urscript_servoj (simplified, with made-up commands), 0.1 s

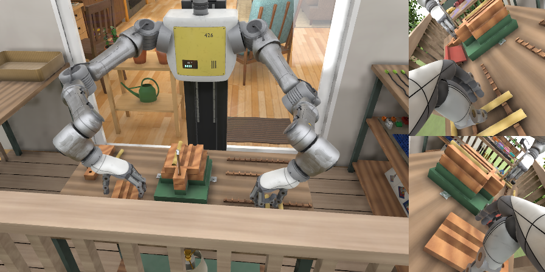R joints 68 44 -56 68 110 -76 -64, 728 -188 870, 0 0 -100, -9 100 0, 96, tips 9 -5 134, 25 107 135, 7 107 135, -11 107 131. L joints 60 35 -25 56 86 -94 -70, 753 265 868, 0 0 -100, 2 100 0, 23, tips 15 -31 135, 26 -70 136, 7 -70 135, -11 -43 71. Torso joints 670. Base. Camera 1417 153 1574, -81 -9 -57, -9 100 -3
right: servoj([1.1895, 0.7637, -0.9810, 1.1824, 1.9162, -1.3209, -1.1212])
right: rq_move(19)
right: set_thumb([0.009, -0.005, 0.134])
right: set_index([0.025, 0.107, 0.135])
right: set_middle([0.007, 0.107, 0.135])
right: set_ring([-0.011, 0.107, 0.131])
left: servoj([1.0496, 0.6146, -0.4360, 0.9700, 1.4992, -1.6396, -1.2217])
left: rq_move(199)
left: set_thumb([0.015, -0.031, 0.135])
left: set_index([0.026, -0.070, 0.136])
left: set_middle([0.007, -0.070, 0.135])
left: set_ring([-0.011, -0.043, 0.071])
set_torso([0.670])
set_base([0.000, 0.000, 0.0000])

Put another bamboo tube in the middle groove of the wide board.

right: servoj([1.1896, 0.7633, -0.9811, 1.1815, 1.9161, -1.3211, -1.1216])
right: set_thumb([0.009, -0.006, 0.134])
right: set_ring([-0.011, 0.108, 0.131])
left: servoj([1.0405, 0.6039, -0.4403, 0.9521, 1.4914, -1.6248, -1.2418])
left: rq_move(207)
left: set_thumb([0.016, -0.035, 0.135])
left: set_index([0.026, -0.068, 0.136])
left: set_middle([0.007, -0.068, 0.135])
set_base([0.000, 0.000, 0.0002])
